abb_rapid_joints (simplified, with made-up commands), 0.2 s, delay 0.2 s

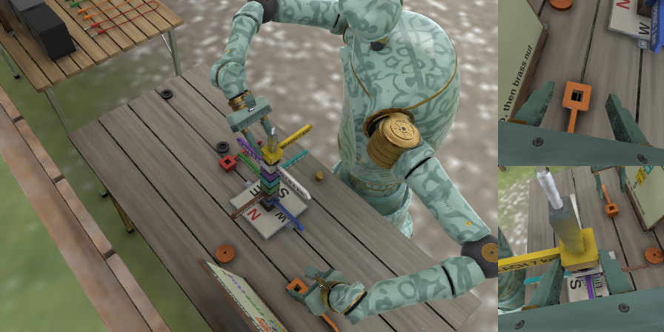R joints 118 1 -98 79 -51 70 -86, 413 174 990, -47 58 -67, 77 63 0, 45. L joints 115 124 -117 112 -82 68 -93, 320 485 801, 42 -48 -77, -75 -66 0, 67. Torso joints 205. Base. Camera 457 874 1871, 0 -58 -81, -100 1 -1
T_ROB_R: MoveAbsJ [117.8,1.2,-98.3,79.4,-51.3,69.8,-86.4], v10, fine, tool0;
T_ROB_R: g_MoveTo 45.4;
T_ROB_L: MoveAbsJ [115.1,124.0,-117.4,112.1,-81.6,68.2,-93.0], v10, fine, tool0;
T_ROB_L: g_MoveTo 67.5;
Set_torso [204.5];
Set_base [0.0,0.0,0.0];

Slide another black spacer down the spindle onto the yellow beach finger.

T_ROB_R: MoveAbsJ [117.0,1.2,-98.7,79.6,-51.7,69.1,-86.5], v20, fine, tool0;
T_ROB_R: g_MoveTo 68.0;
Set_base [0.0,-0.1,0.0];
